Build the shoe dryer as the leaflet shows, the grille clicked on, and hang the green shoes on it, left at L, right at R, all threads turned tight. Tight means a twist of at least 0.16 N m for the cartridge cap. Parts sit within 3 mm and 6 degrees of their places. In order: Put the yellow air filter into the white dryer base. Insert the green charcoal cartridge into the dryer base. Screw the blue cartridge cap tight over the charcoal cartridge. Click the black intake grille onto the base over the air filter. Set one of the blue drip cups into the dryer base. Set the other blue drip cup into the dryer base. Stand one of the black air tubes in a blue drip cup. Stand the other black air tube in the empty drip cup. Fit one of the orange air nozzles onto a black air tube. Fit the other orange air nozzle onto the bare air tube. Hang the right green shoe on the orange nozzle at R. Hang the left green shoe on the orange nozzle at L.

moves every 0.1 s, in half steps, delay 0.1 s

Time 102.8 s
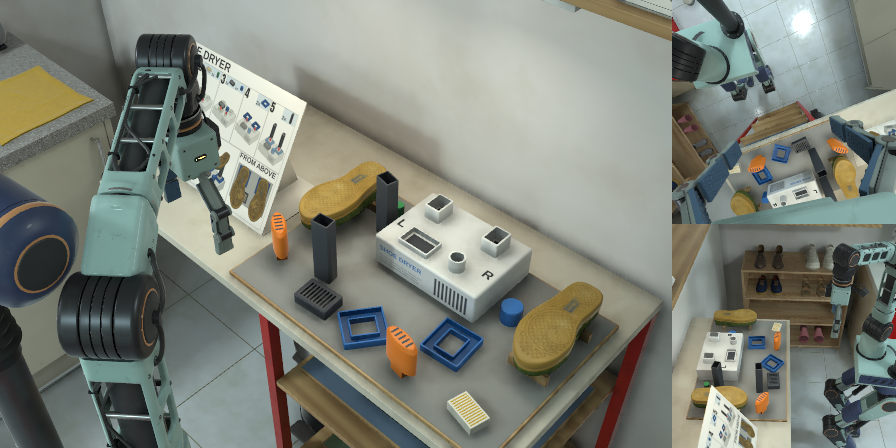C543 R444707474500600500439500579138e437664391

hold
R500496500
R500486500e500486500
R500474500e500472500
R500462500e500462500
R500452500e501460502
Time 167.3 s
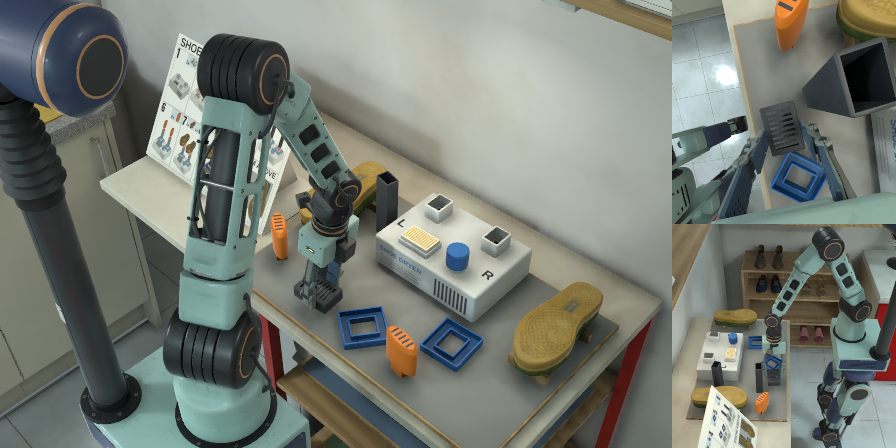C543 R486782512488599510564500577053e467637465

R515452465498504501500
R541456485498504501500
R572456509498506501500
R593460538
R605466559500504500500
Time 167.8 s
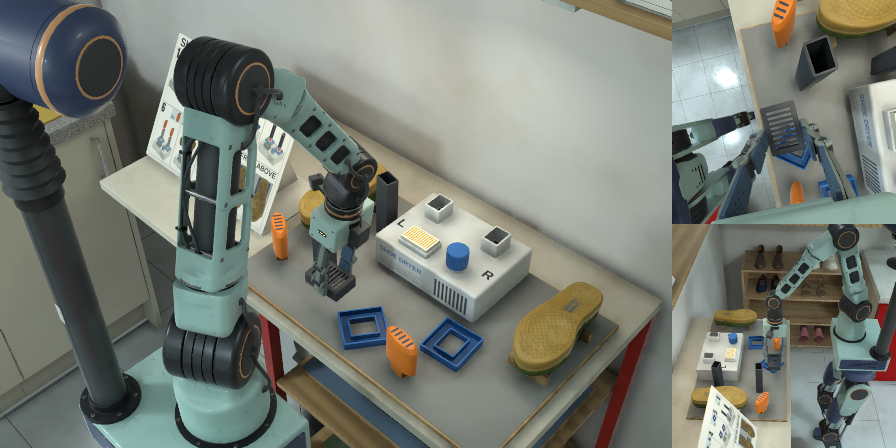C543 R495766506488599511567500574053e465632453

R604474568
R603476570501504497500
R598480568
R591486562
R575500551502502499500
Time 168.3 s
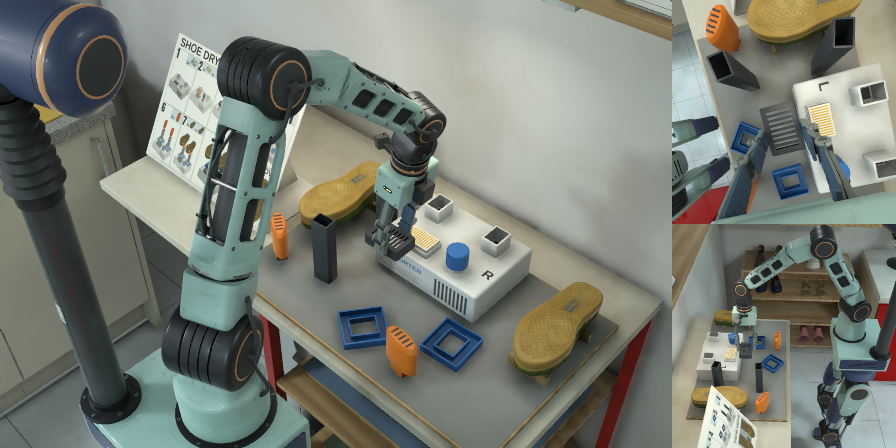C543 R522758523489599510570501572053e476640467

R558512540
R530520523
R509522507
R501514502
hold
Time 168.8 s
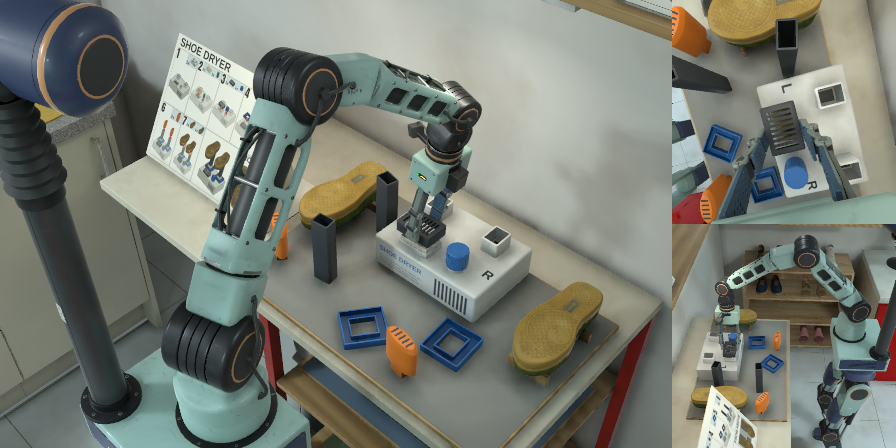C543 R535761532489599510570500571053e484649476

R500502500
hold
hold
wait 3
R498504501
R497508499
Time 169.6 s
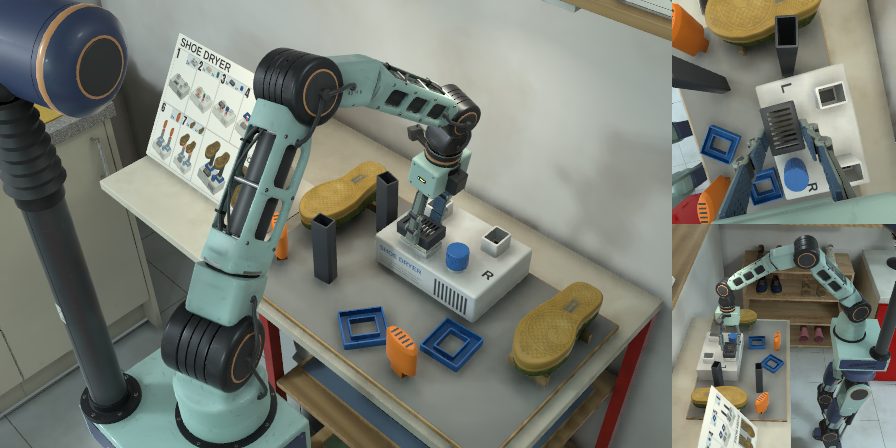C543 R535762532489599511570500571053e484649476

R497510499
R500510500
R500512500
R500512500
R500512500
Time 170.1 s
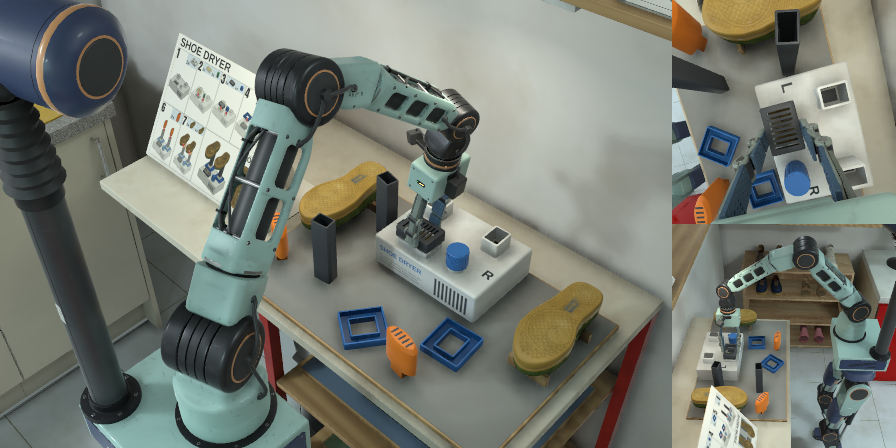C543 R535764532489599511570500571053e485650477

R500510500
R500510500
R500510500
R500510500
R500510500
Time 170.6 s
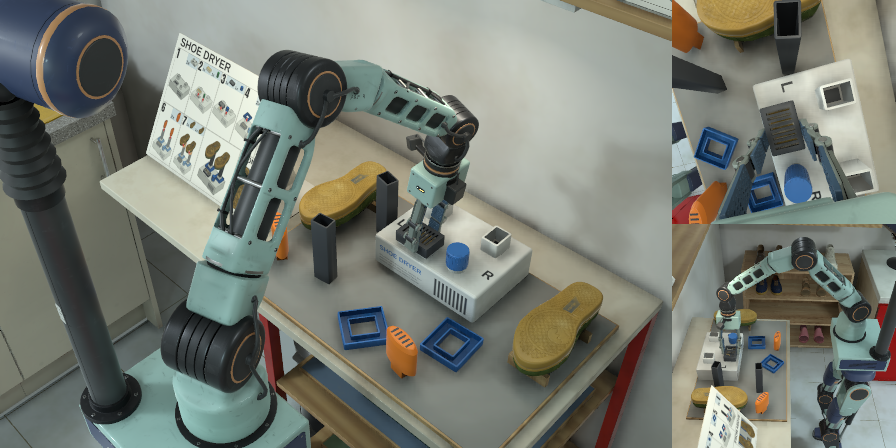C543 R535767532489599511570500571053e485651478

R500510500499502498500
R500508500
hold
R500500500500500500500
hold
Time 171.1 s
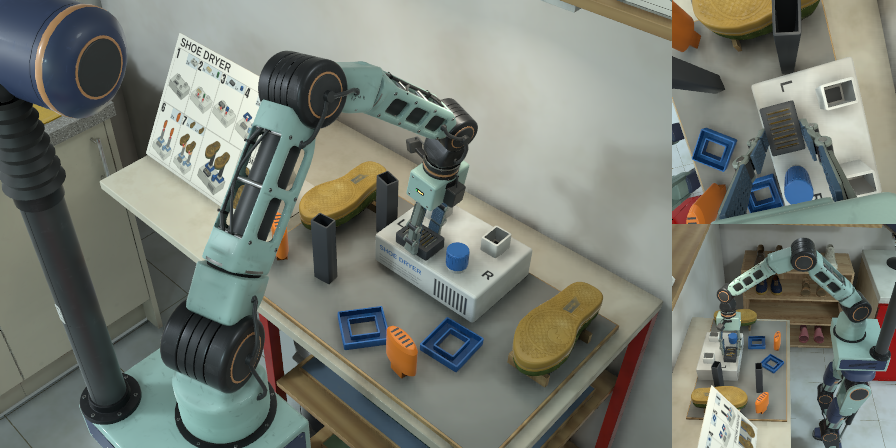C543 R535769532489599511571500571053e486651478

hold
hold
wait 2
R500512500
R500520500
R500528500
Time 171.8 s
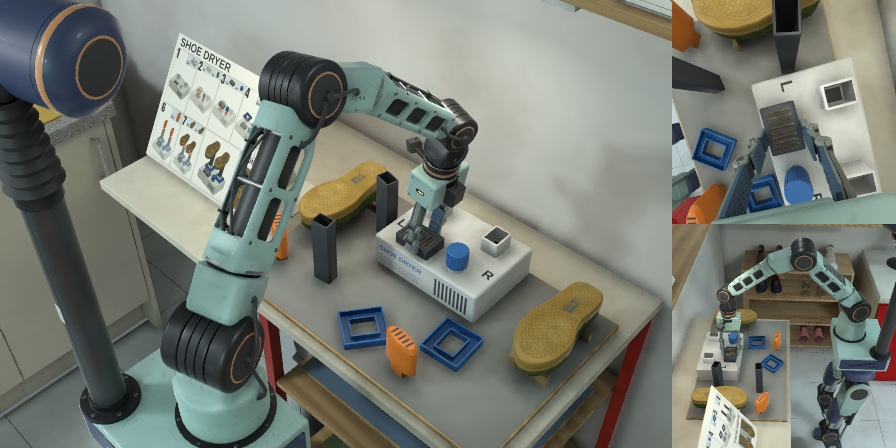C543 R535769532489599511571500571053e486651478

R500532500497500499500
R500532500
R500530500
R500522500
R500512500
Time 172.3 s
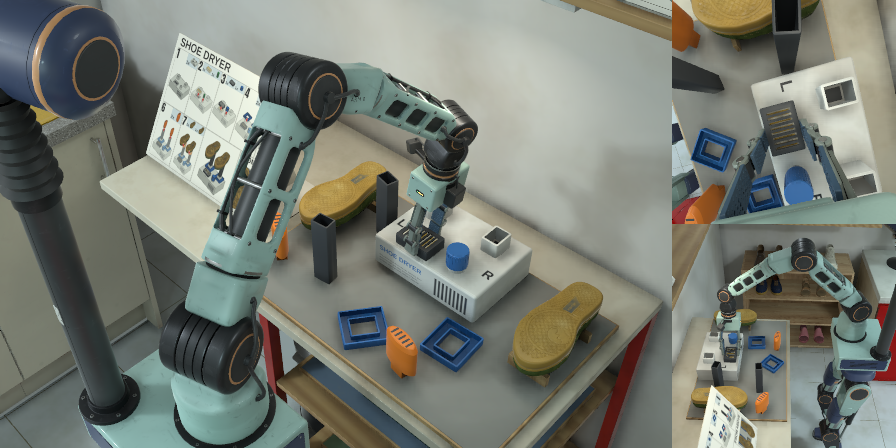C543 R535769532490599511571499571053e486652478

R500506500
R500500500
hold
R500498500
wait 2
R500498500498500501510
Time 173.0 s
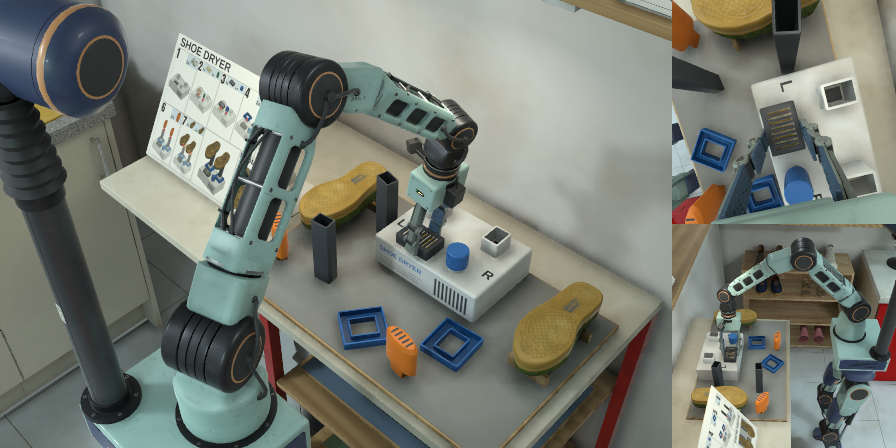C543 R535769532490599511571499571053e486651478

hold
hold
hold
R501492497
R503476497
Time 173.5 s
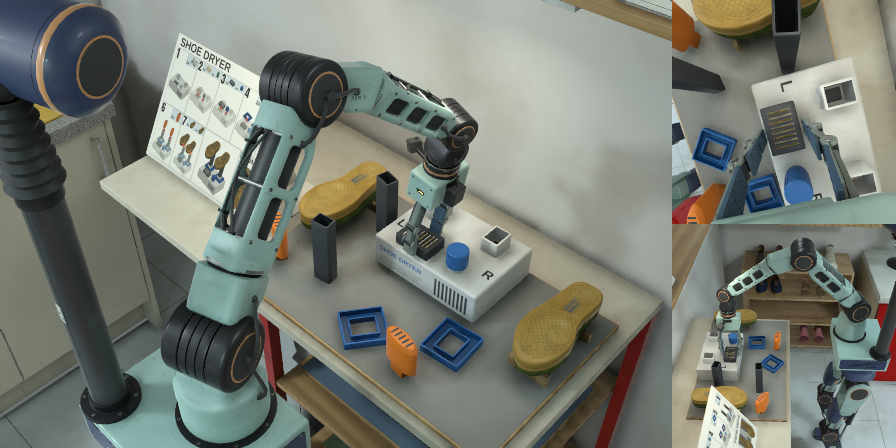C543 R535769532489599511571500571063e486651478

R498460490499494498503
R487456477497486499500
R472466459497474497509
R455482442496458495500
R445496437495452493508
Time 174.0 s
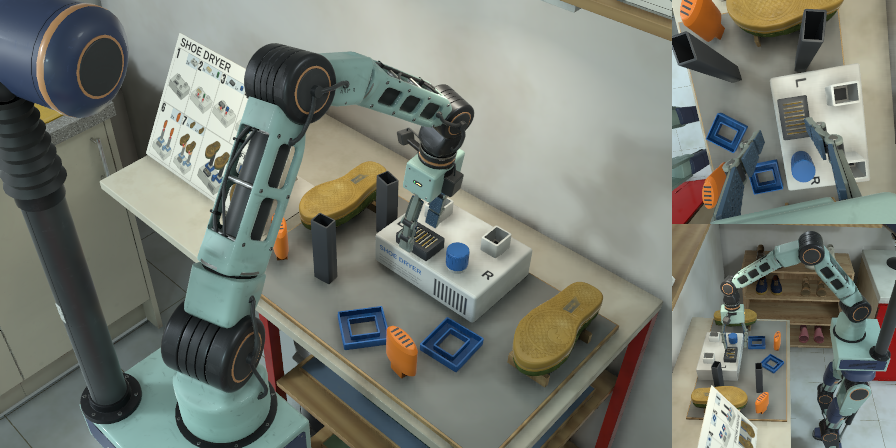C543 R533760527490599508563500578072e482645473

R449506442495456493500
R458510451496462495505
R463510458497466497500
R460514455496466495508
R449522442497458493500
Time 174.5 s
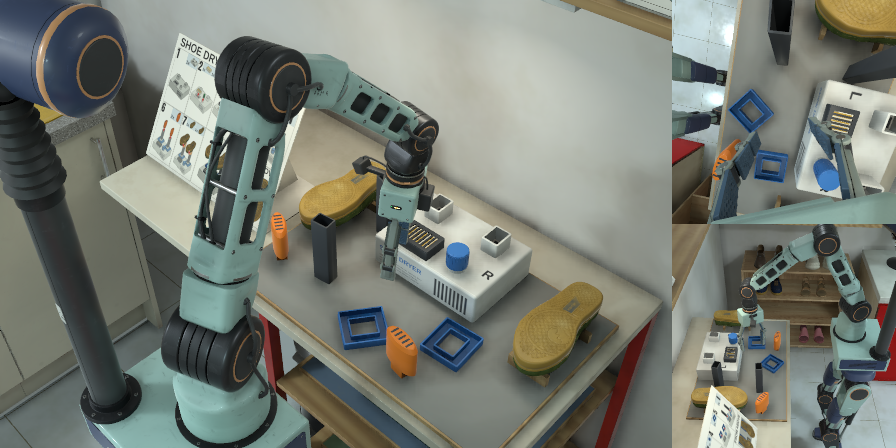C543 R519761511494600502526500597086e474637462

R443536438499452492508
R446548441500454494500
R460556455499466496500
R477558472499480496500
R488552485497490499500
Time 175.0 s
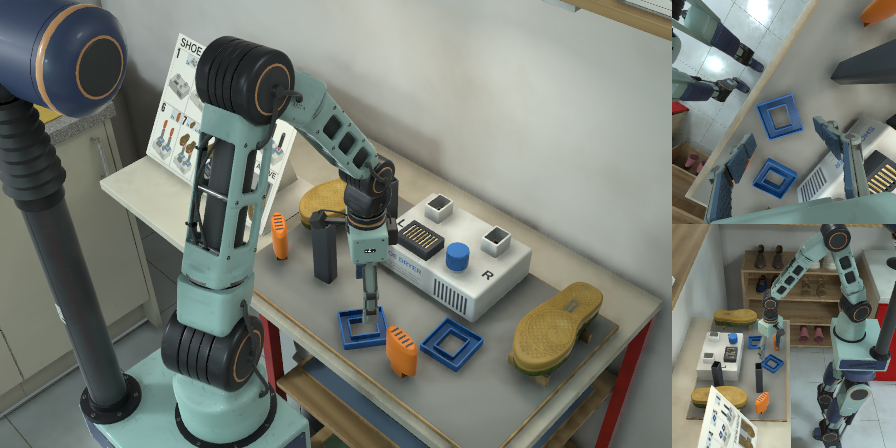C543 R507771498499600501490499599098e470633456

R496538495
R500522500500500500503
R500510500
hold
hold
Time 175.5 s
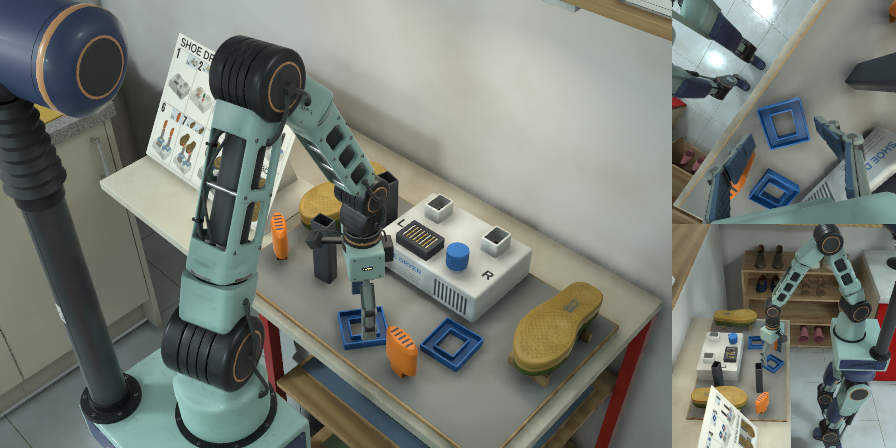C543 R505780496500600500485500599101e473636461

hold
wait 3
R500514500
R500528500
R500536500
R501534502
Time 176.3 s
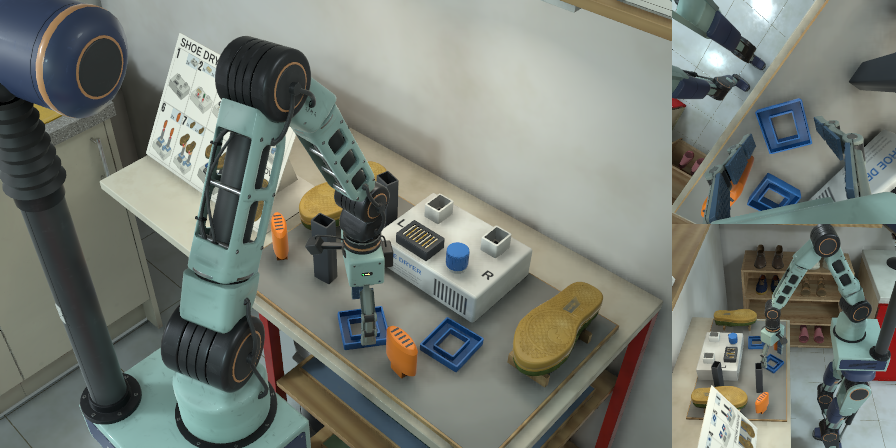C543 R505784496500600500486500599101e474638464

R500528500
R500518500500500500475
R500508500
hold
hold
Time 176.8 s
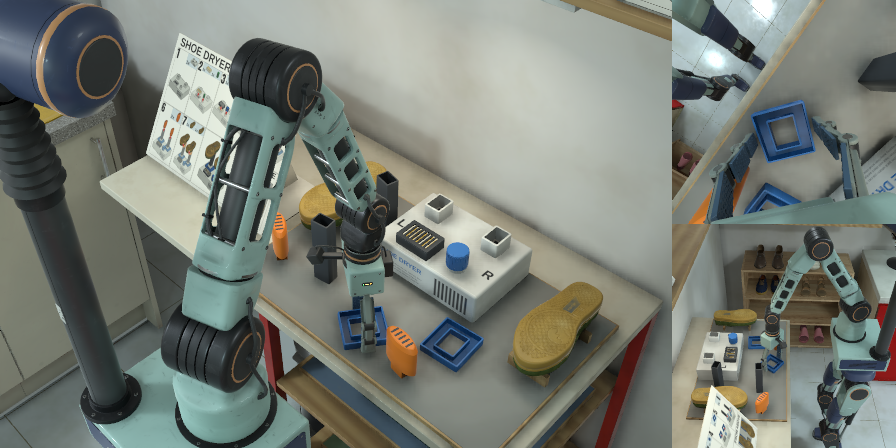C543 R505790496500600499486501599089e478641468

hold
hold
R500498500
R500484500
R500468500
R501446502500498500500
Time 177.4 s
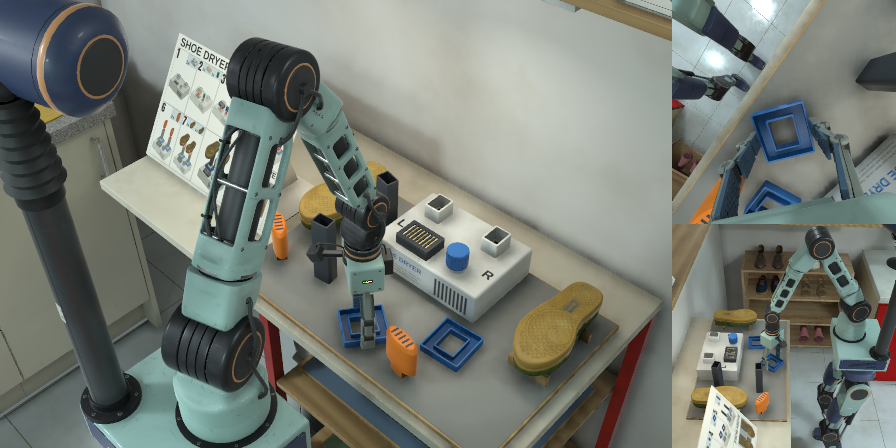C543 R505787496500600500486500599081e477640467

R505426509500496500500
R515412522500494500500
R525404538500490500500
R539418558498482501500
R549440575498476501500
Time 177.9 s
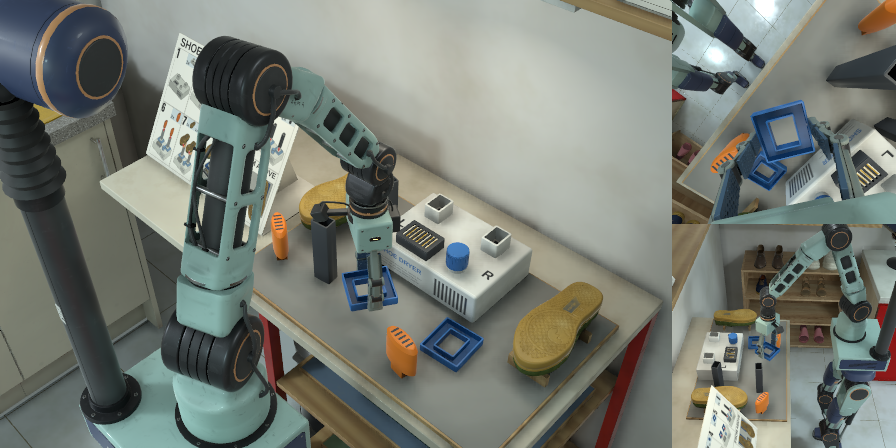C543 R509766502501600500479500598081e469633455

R560464591498472501500
R564482596500470500500
R567494599502470499500
R564498598502470499500
R564500598502470499500
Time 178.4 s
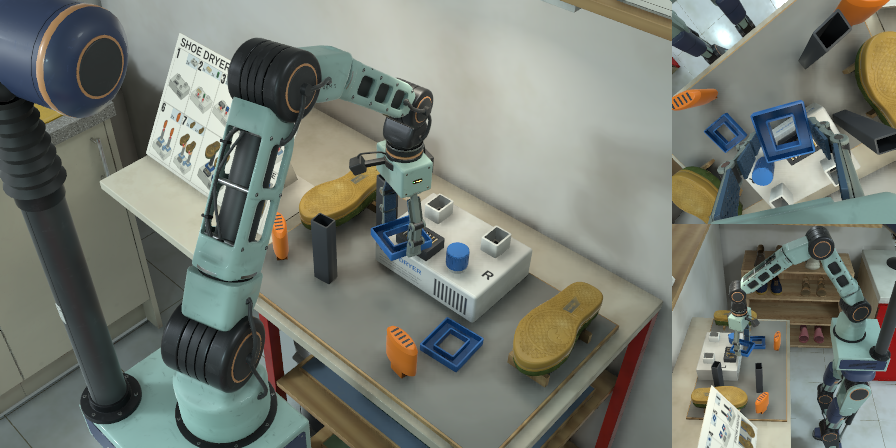C543 R525758526500600499454501589081e478640467

R561502595502472499500
R558502587504474499500
R551502575504478499500
R542504561504480499500
R533508548502484499500
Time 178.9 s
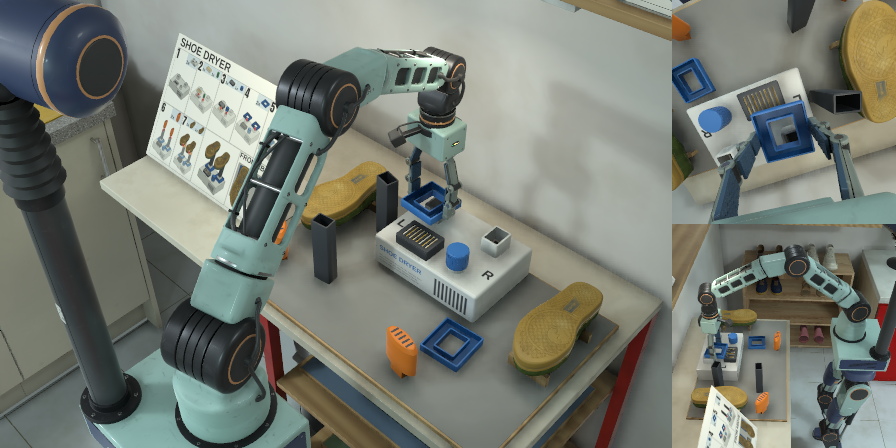C543 R540758549500600499434501575081e490658482

R520510531
R511512517502496499500
hold
R501502502
hold
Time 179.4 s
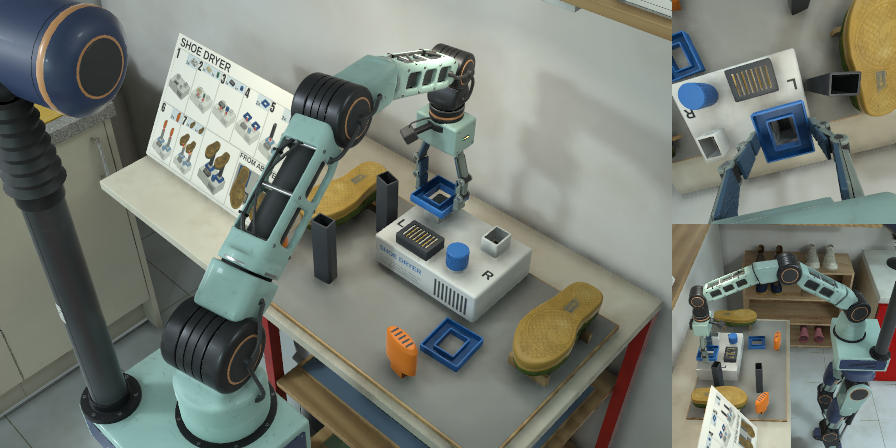C543 R544761555500600500429500571081e495666487

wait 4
R500502500
R500506500497500499500
R499510498
R500510500
R502510499
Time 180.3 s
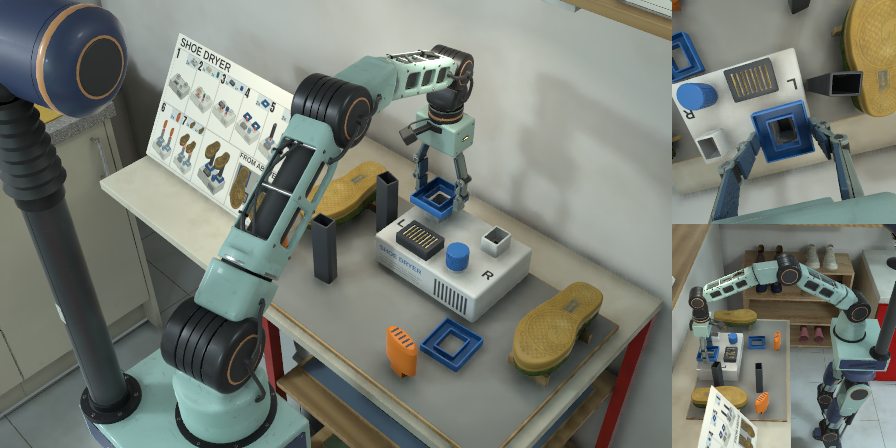C543 R544762555501600499429501571081e495667488

R500512500
R500512500
R500510500
R500510500
R500512500
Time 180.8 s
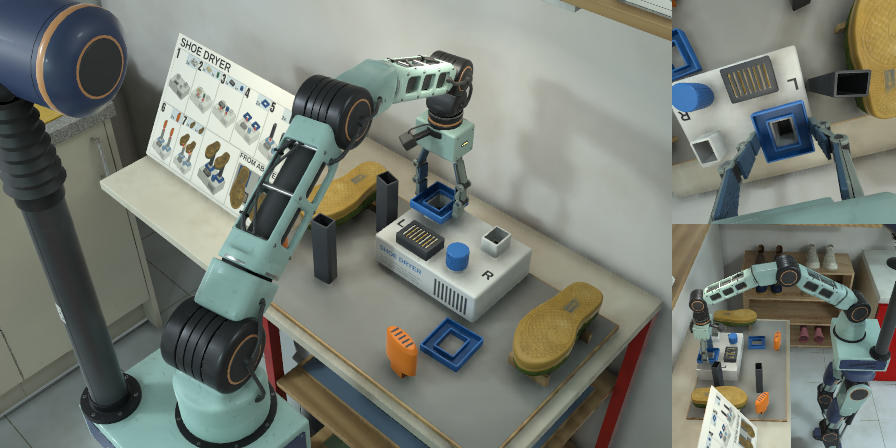C543 R544765555501600499429501571081e495668488

R500510500
R500510500
R500510500
R500512500
R500510500
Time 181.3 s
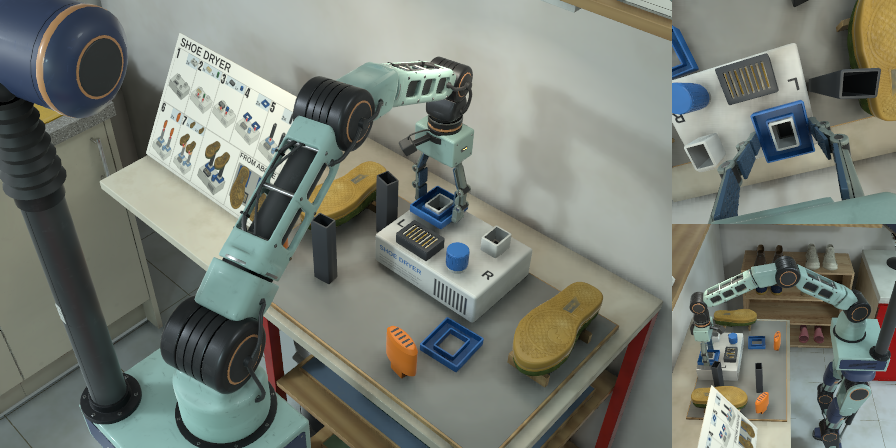C543 R544768555501600499429501571081e495669489

R500510500
R500512500
R500512500
R500508500
R499504498
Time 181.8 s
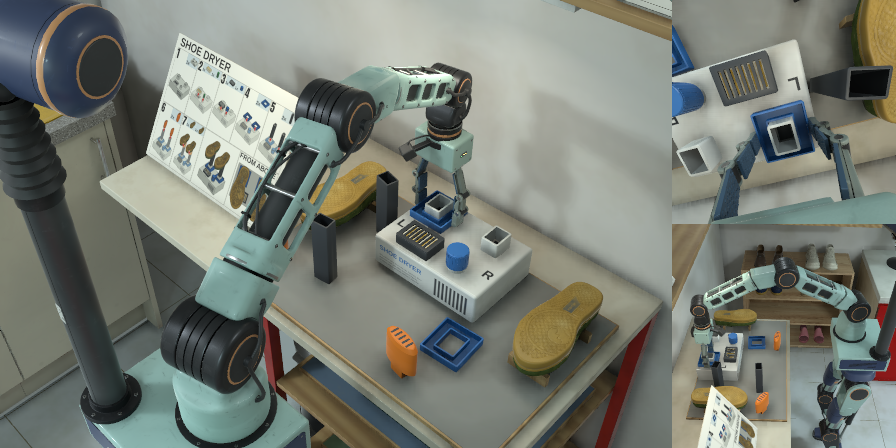C543 R544771555501600499429501571081e496670489

hold
hold
R500504500500500500510
hold
hold
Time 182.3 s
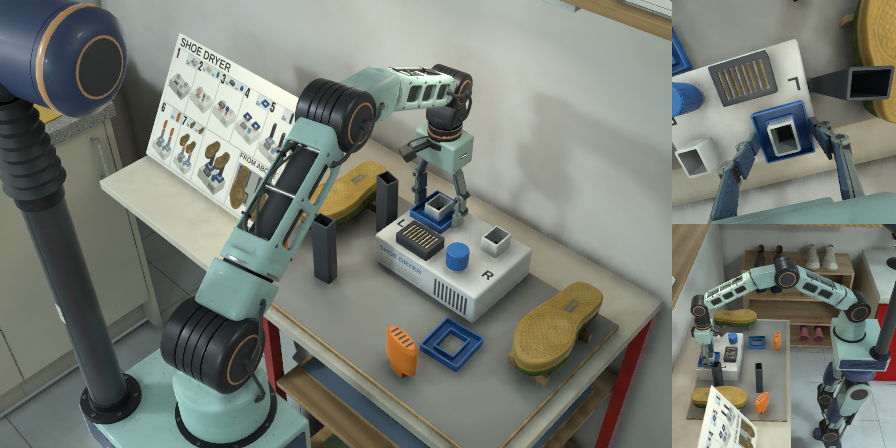C543 R544771555500600499429501571087e496670489

hold
R500490500
R500476500
R501456491
R500440477
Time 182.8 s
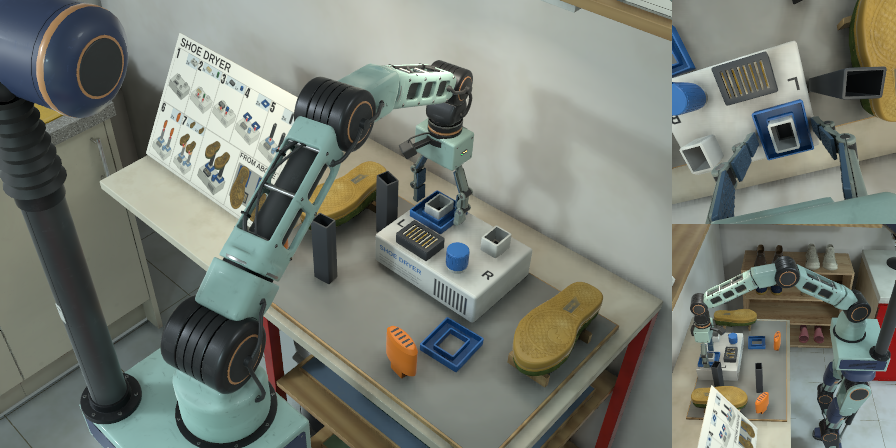C543 R544768555500600499429501571091e496669489

R500440449500498500503
R501452416
R502472390500496500500
R503488382
R502498380498496501500
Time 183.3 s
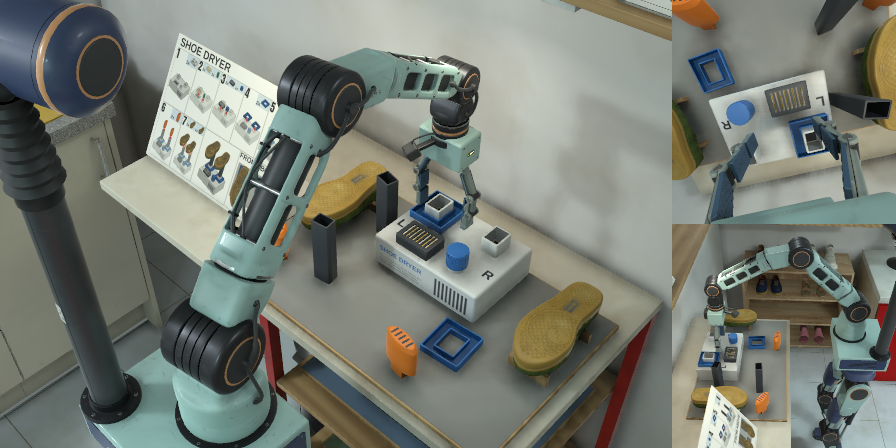C543 R545756534501600500428501569094e492652476

R501502378498496501500
R502506380498496501504
R502510380
R502520390498498501504
R501534399498498501500
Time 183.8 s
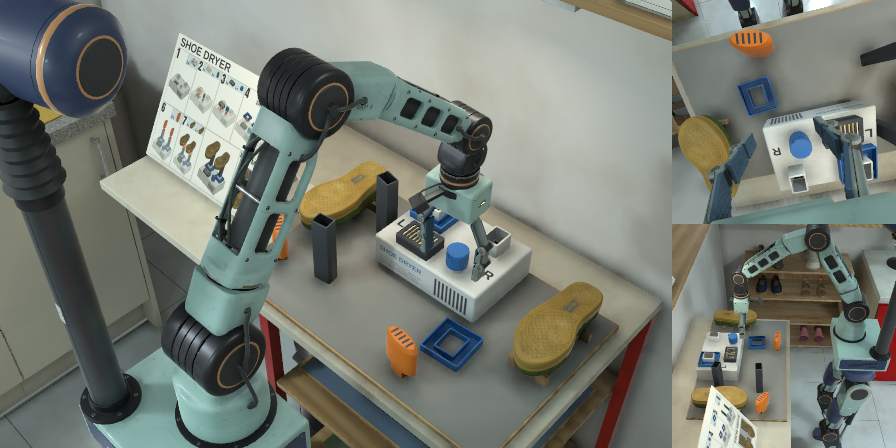C543 R545757505501600500426500567098e488640458

R502550418498496501500
R502564442
R502570465
R500568483
R500552494
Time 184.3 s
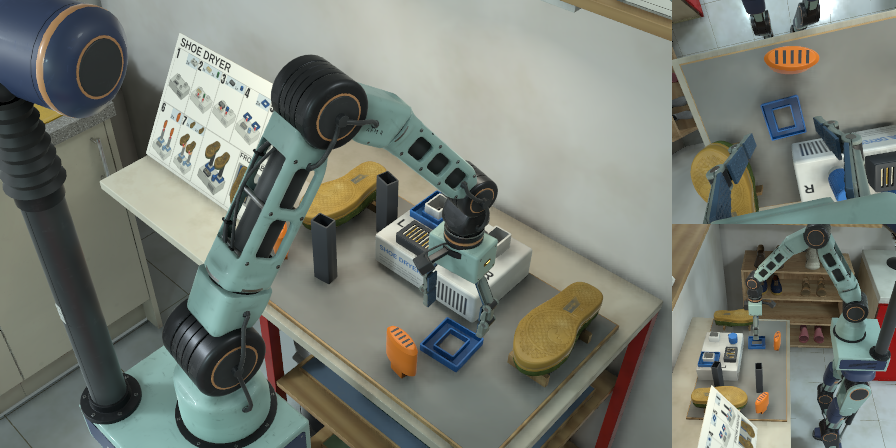C543 R545773485500600500424500565099e492640453

R499536498
R500520500
hold
R501502502
hold
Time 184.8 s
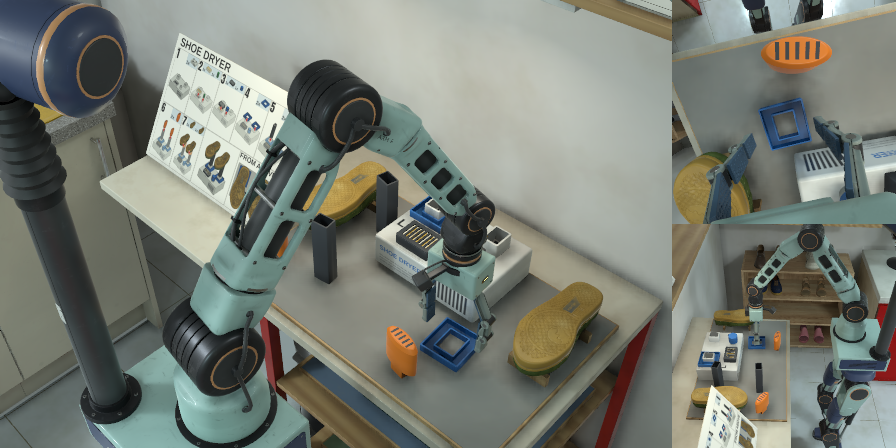C543 R545781485500600500424501566099e496643456

hold
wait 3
R498512501
R497526503501500502500
R497536503
R500534500
